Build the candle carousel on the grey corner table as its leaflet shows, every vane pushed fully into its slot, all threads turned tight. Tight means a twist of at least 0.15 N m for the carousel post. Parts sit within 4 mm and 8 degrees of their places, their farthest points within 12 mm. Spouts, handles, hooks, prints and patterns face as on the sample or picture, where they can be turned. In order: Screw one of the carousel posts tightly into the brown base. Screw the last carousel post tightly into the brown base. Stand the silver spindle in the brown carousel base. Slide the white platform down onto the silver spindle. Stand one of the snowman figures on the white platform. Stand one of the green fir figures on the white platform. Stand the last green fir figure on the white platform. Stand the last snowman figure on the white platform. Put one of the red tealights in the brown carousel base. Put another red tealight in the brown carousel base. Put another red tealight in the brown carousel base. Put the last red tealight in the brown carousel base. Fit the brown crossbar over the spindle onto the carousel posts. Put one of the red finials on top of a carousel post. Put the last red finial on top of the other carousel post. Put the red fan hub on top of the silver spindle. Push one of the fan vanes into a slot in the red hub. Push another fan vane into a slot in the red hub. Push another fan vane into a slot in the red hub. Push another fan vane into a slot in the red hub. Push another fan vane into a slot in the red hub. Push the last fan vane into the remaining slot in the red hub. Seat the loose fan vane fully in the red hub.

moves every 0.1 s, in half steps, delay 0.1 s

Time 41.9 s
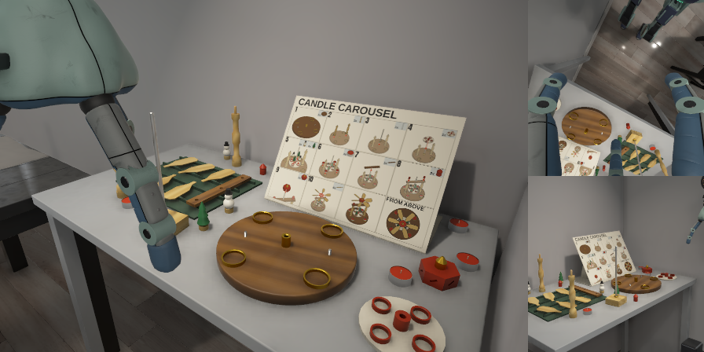C524 R468532307500600501417500556142t500418647i571541647m429541647e423422250

hold
R500490500
R500476500
R500466500
R500466500
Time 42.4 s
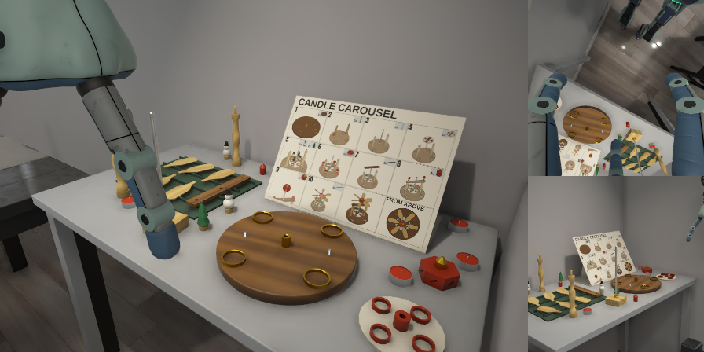C524 R467527307500600500417500555142t500418647i571541647m429541647e422421248

R500476500
hold
hold
hold
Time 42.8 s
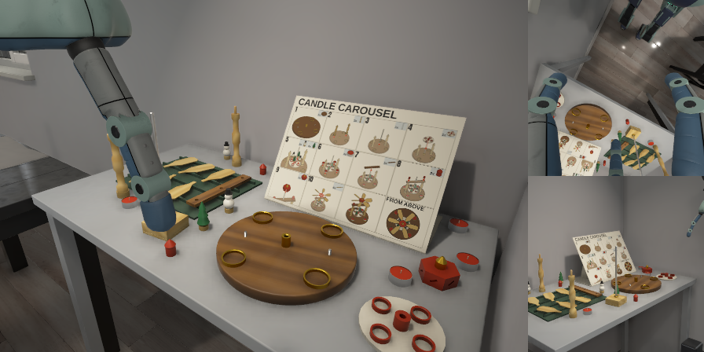C524 R467524307500600500417500555142t500418647i571541647m429541647e421421246

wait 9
B502501500
B508505500
B516511500
B525516500
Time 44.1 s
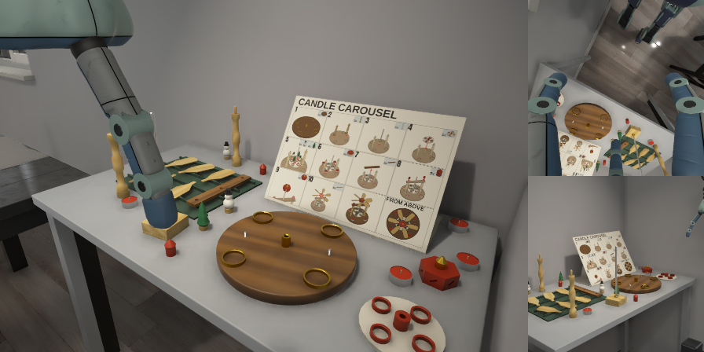C524 R468524310500600501417499555142t500418647i571541647m429541647e421421250

B532520500
B539525500
B545529500
B550531500
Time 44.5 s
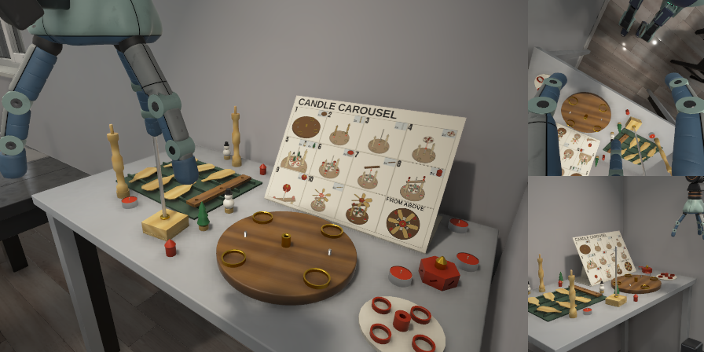C524 R468524329500600501417500555142t500418647i571541647m429541647e421421270

B554534500
B555536500
B557537500
B557536499
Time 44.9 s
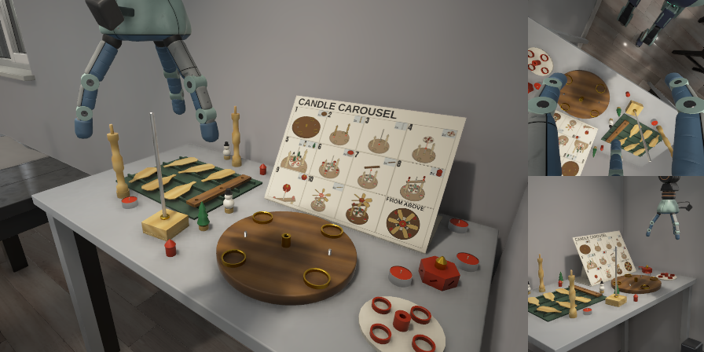C524 R468524358500600500417500555142t500418647i571541647m429541647e422421298

B556536499
B553534500
B550531500
B547529500
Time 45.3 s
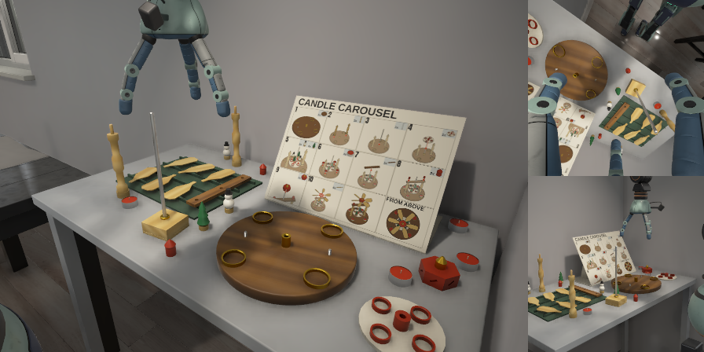C524 R469524386500600500417500556142t500418647i571541647m429541647e422421326

B540526500
B534522500
B527517500
B519512500
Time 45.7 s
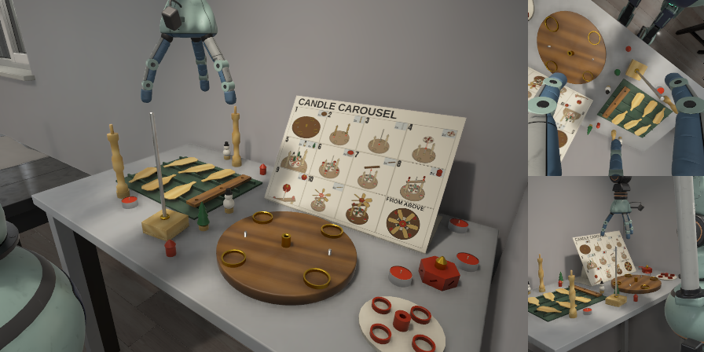C524 R469524405500600500417500556142t500418647i571541647m429541647e423421345

B511507500
hold
hold
hold
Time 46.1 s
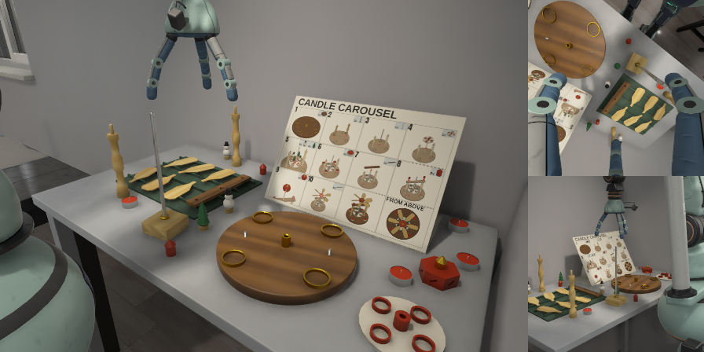C524 R470524408500600500417500556142t500418647i571541647m429541647e423421348

hold
hold
R502506522t500508500i493496500m507496500
R504510546500498500500t500512500i490494500m510494500
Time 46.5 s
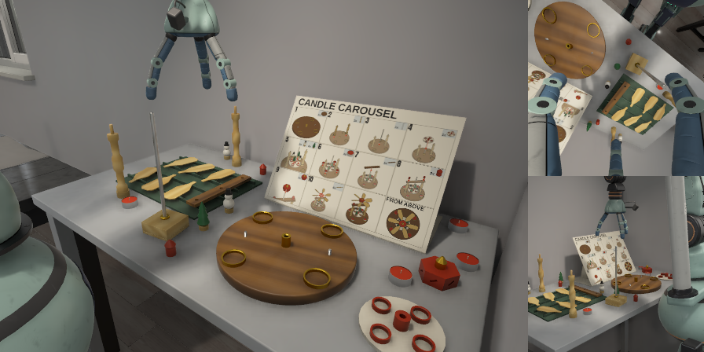C524 R470525409500600500417500556142t500420647i569540647m431540647e424421349

R508516579500496500500t500511500i490494500m510495500
R510520601500494500500t500509499i491495499m509495499
R511524611500494500500t500506500i491495500m509495500
R511524611502494500500t500505500i490495500m509494500
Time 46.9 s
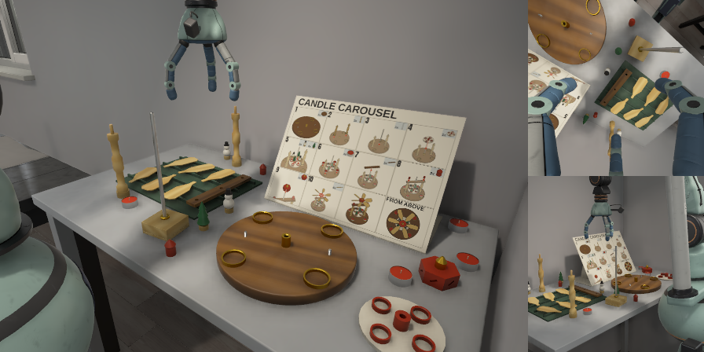C524 R472529430500600499415500552115t500434647i556532647m444533647e432426364

R511524613502494500500t500505500i490494500m510494500
R511524615502494500500t500507500i490494500m510494500
R513522615502494498500t500508500i490494500m510494500
R513520613502494498500t500508500i490494499m510494499
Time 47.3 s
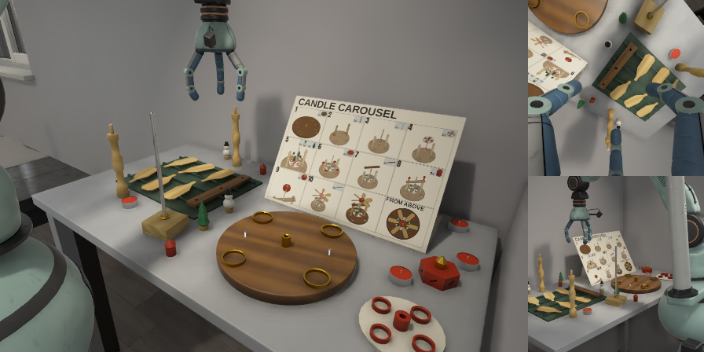C524 R474533454500600499413500548092t500441647i544526647m455526647e439437383

R511516615502494500500t500508500i490494495m510494495
R511514617502494500500t500508500i490494491m510494491
R511512617502494500500t500509500i489494487m512494487
R513512613502494500500t500511495i490494490m510494490
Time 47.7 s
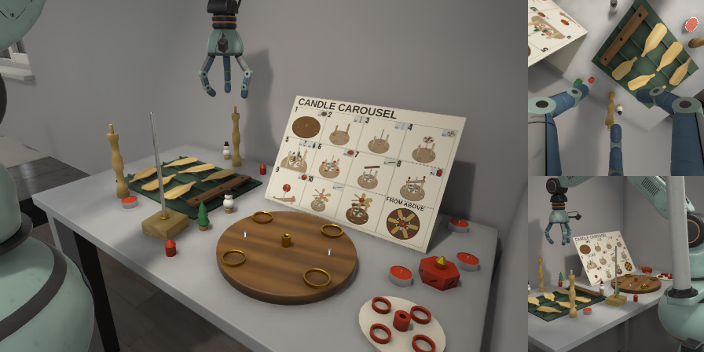C524 R477536479500600499410500544064t500451647i531518638m469518638e444455402

R511514593502494500500t500512491i495497494m505497494
R507518569502496498500t500512488i497498498m503498498
R508518557502498498500t500513490i497499500m503499500
R504524546502498500500t500509495i499500500m501500500
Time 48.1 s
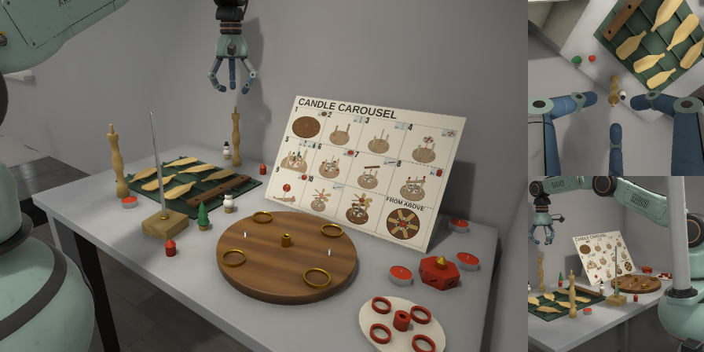C524 R479539496500600500409500541044t500467635i525514632m475514632e447479416

R502538530502498500500t500504502i493496497m507496497
R501534514502498500500t500494504i499499500m501499500
R502516504t500499498
Rt500501496
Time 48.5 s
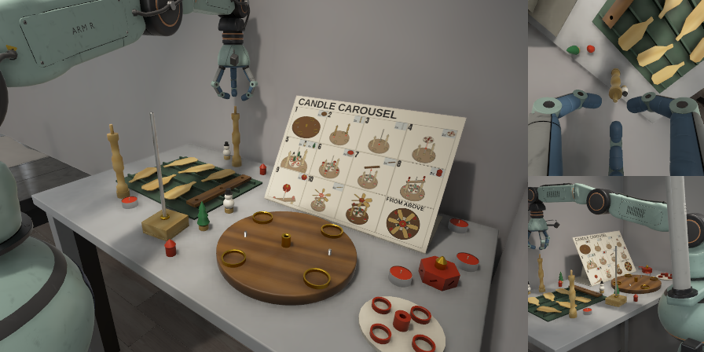C524 R479545500500600500408500540039t500468636i522513632m478513632e448490419

Rt500504497
R500500500
Rt500502500
hold
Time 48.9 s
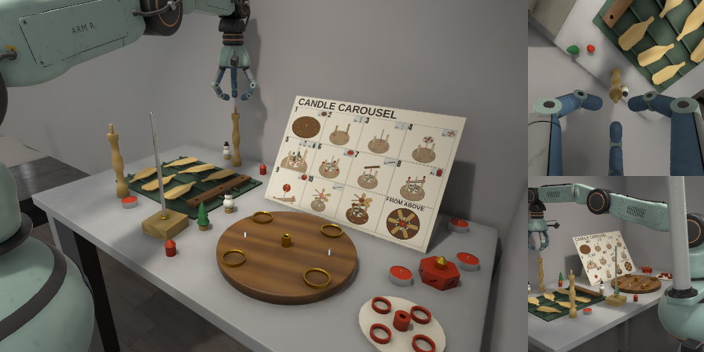C524 R479545500500600501408500540038t500472633i523513632m477513632e448490419

R500508500
R500526502
R500546502
R500560500
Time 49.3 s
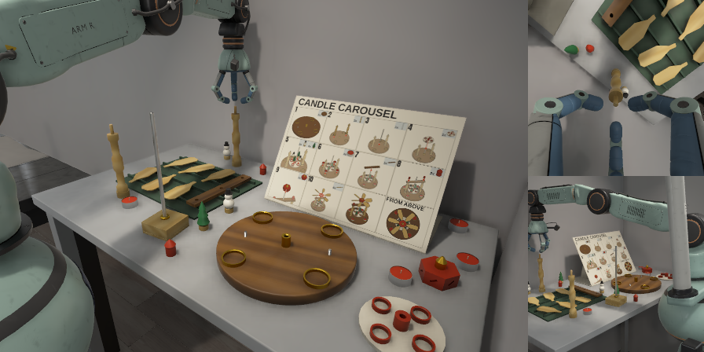C524 R479551500500600501408500540038t500472633i523513632m477513633e448490419

R500558500
R500542500
R500524500
hold
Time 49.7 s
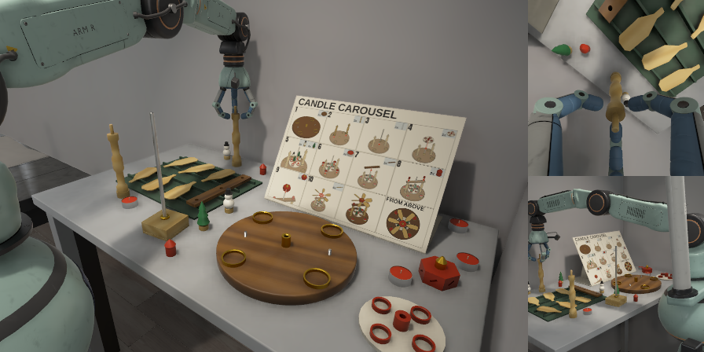C524 R479560500500600500408500540038t500473633i523513632m477513633e448491419

R500502500
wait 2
Rt500511500i491495500m509495500
R500498500t500502499i498499499m502499499
Rt500504498i494496497m506496497
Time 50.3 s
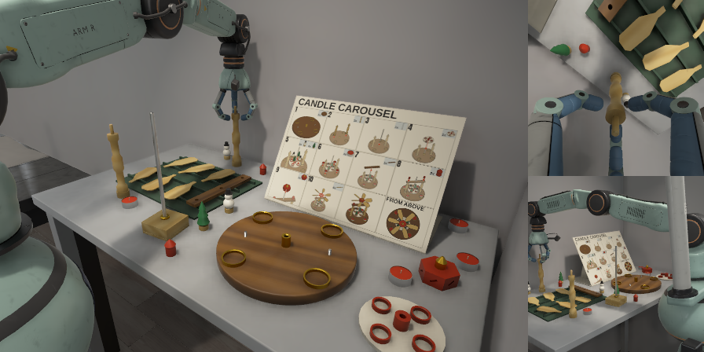C524 R479560500500600501408500540029t500478633i520511633m480511633e448491419

Rt500503500i496497500m504497500
Rt500503501i497498501m503498501
R500496500t500503501i500500502m500500502
R500478500t500501498i497499497m503499497
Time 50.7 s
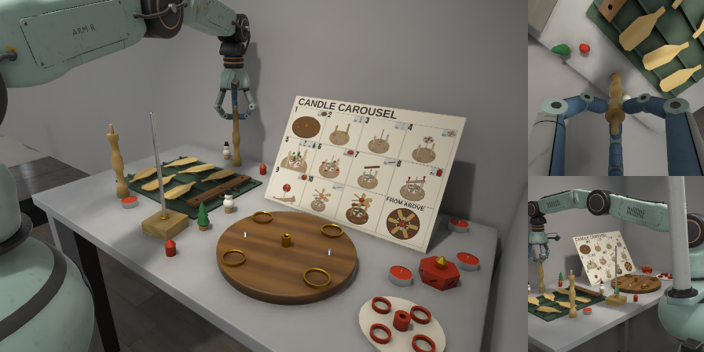C524 R479560500500600501408500540023t500480633i517509633m483509633e448491419

R500452500t500504496i492496494m508496494
R498422500t500507495i488493491m512493491
R500404498i489494493
R507424485m510494494
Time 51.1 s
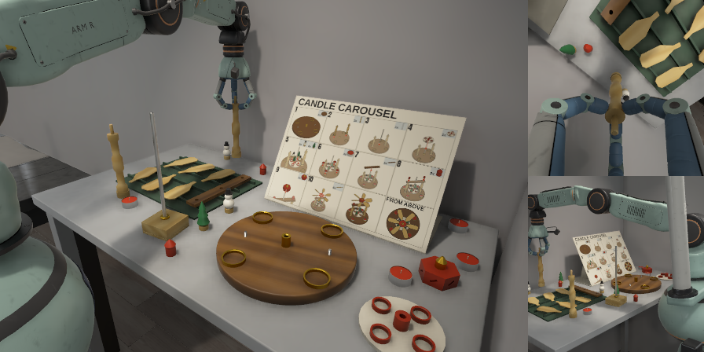C524 R479547500500600501408500540021t500480631i515508631m485509631e447490419

R513458465i490495494
R516474453
R518478447
R528486428
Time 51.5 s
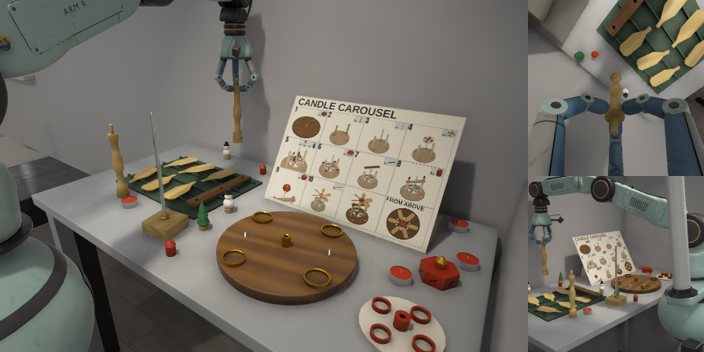C524 R482538492500600501408500540021t500480631i515508631m485508631e448471411

R535496404500498500500
R541502391500496500500
R543506387498494500500
R543508387498494500500
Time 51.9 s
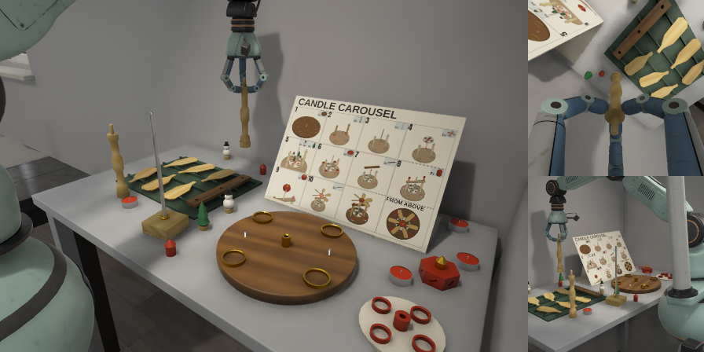C524 R490537472500600501408499538021t500480631i515508631m485508631e450452396

R543508387498492500500
R545506389498492500500
R547504389498492500500
R547502389498494500500
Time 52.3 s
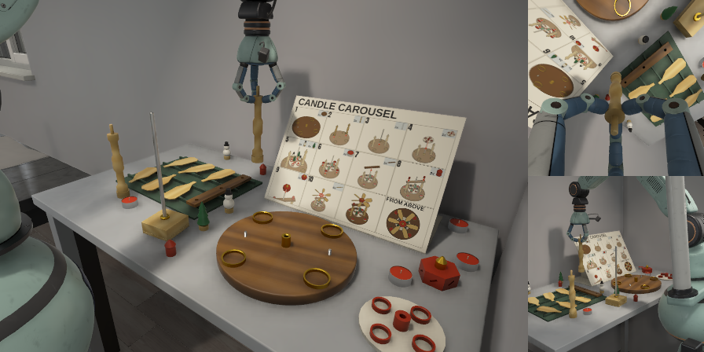C524 R499539447500600501406500533021t500480631i515508631m485508631e451442382

R547498391498494500500
R547496391498492500500
R549494391498492500500
R549492391498492500500
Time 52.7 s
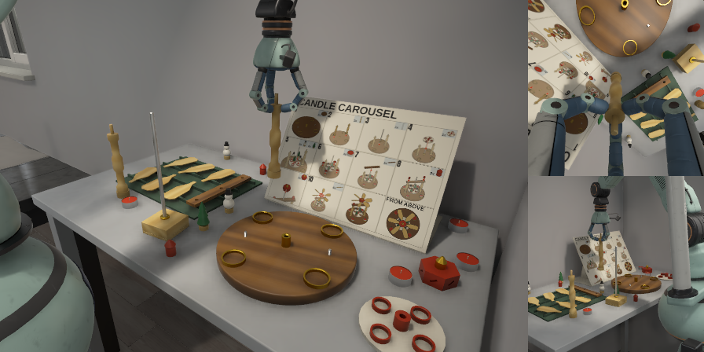C524 R509539424500600501404500528021t500480631i515508631m485508631e452436371

R548490393498494500500
R551490392498494500500
R550492394498492498500
R549496391498492498500
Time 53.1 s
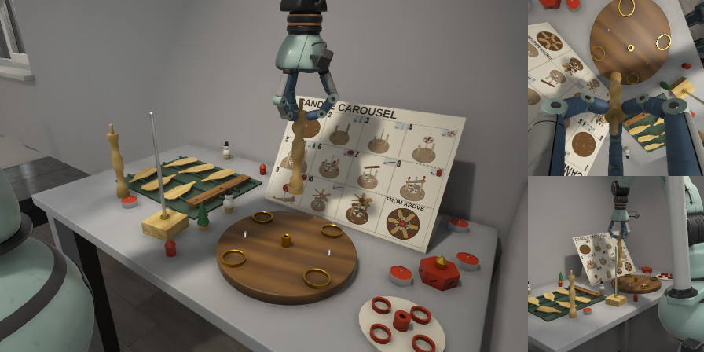C524 R520537400500600501403500523021t500480631i515508631m485508631e454433362

R548502393498492500500
R541528413
R529558440500498500500
R514564469
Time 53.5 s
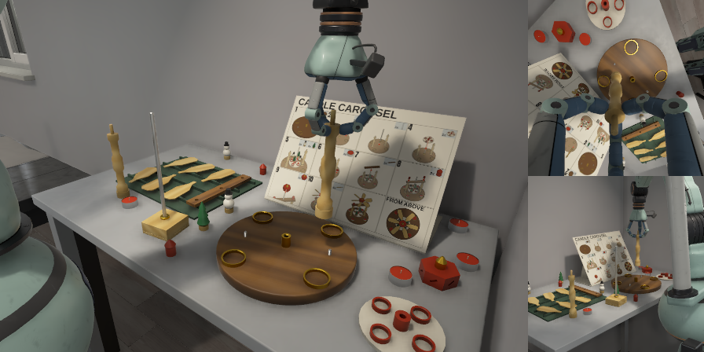C524 R529541380500600501402500518021t500480631i515508631m485508631e460435357

R505552490
R500530500498500498500
R498512500
hold
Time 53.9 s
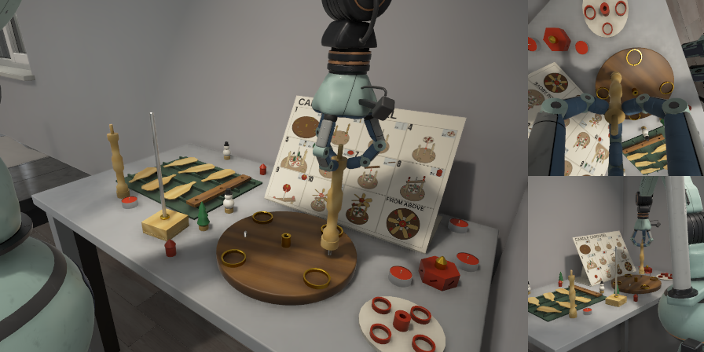C524 R531550377501600500402500518021t500480631i515508631m485508631e463437358

hold
R502506504
R502516506
R502516504500500498500
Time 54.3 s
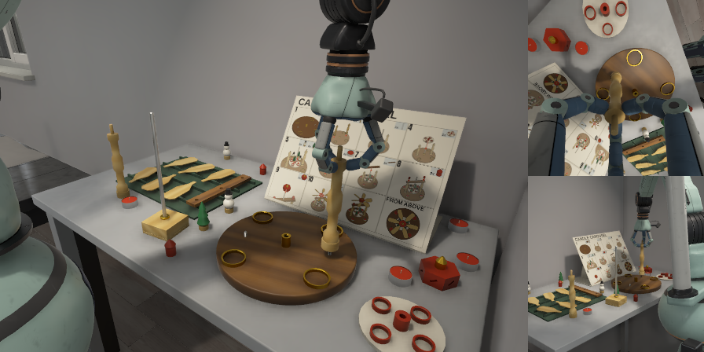C524 R531552377501600500402501518021t500480631i515508631m485508631e464438359

R502510502
R500504500
hold
hold
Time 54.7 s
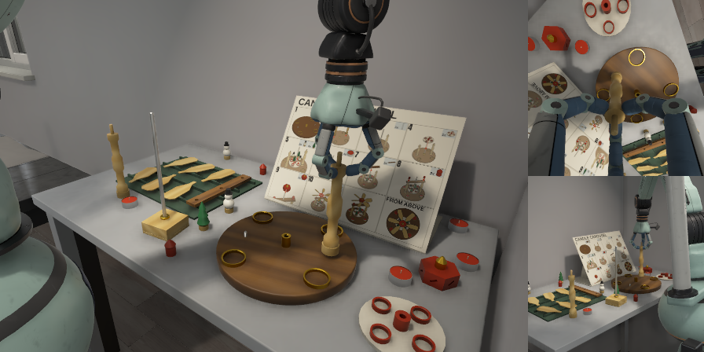C524 R531554378502600500402502518021t500480631i515508631m485508631e464438359

hold
R502500498
R504502496500500502500
R504502496500524502500
R502502498500566502500
R500502500500596500500
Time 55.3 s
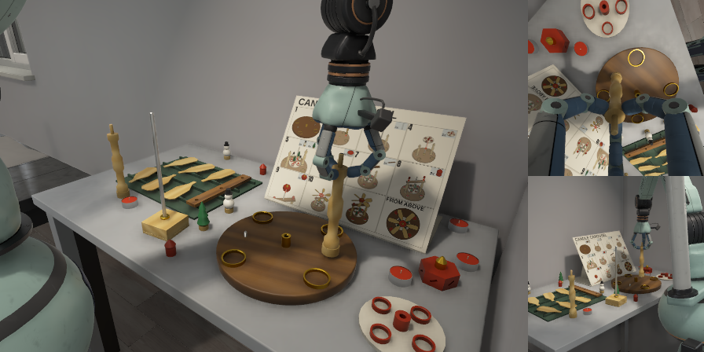C524 R532554377501600500405501531021t500480631i515508631m485508631e465439359

R500502500500606500500
R500502500502606500500
R502502498500608498500t500505497m510493492
R502502498500590500500i489495493
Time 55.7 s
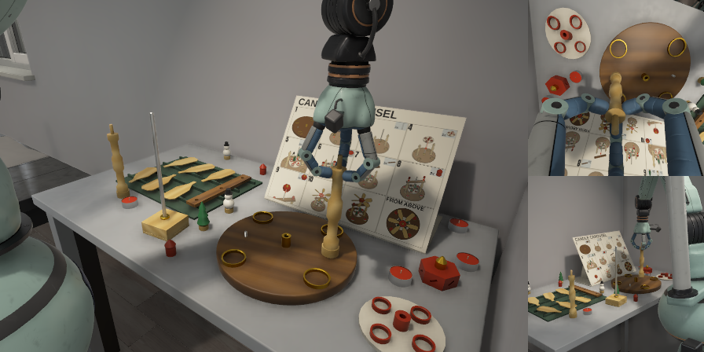C524 R531554377501600501455500589021t500481631i516509631m485509631e465439359

R502502498500562500500
R500502498500542500500
R500502498500536500500
R502502498500534500500
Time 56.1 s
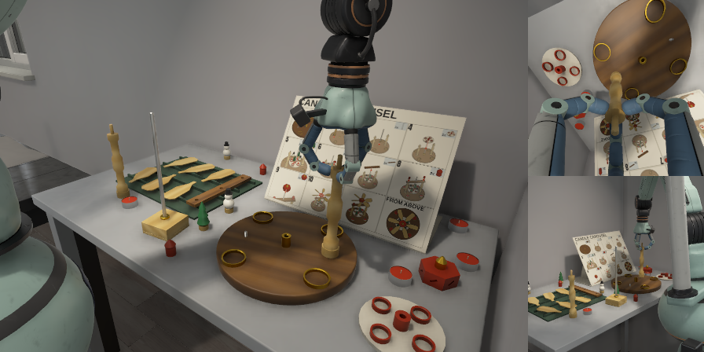C524 R531554377501600500499500600021t500481631i515509631m485509631e465439359

R500502498500534500500
R500502498502552500500
R500502498502580500500
R500500498500598500500
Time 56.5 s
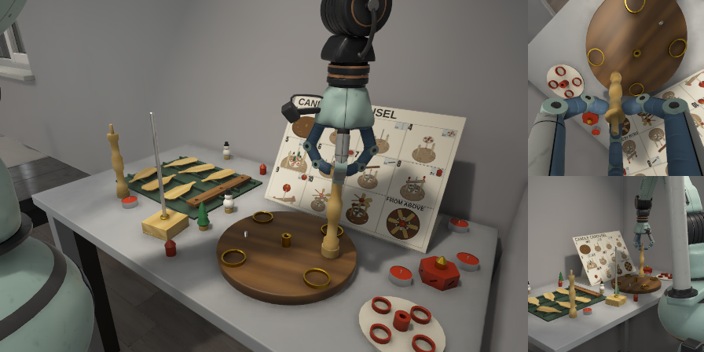C524 R532555377501600501534499594021t500481631i515509631m485509631e465439359

R500502498500604500500
R500502498500608500500
R500502498502608500500
R500502498502606500500
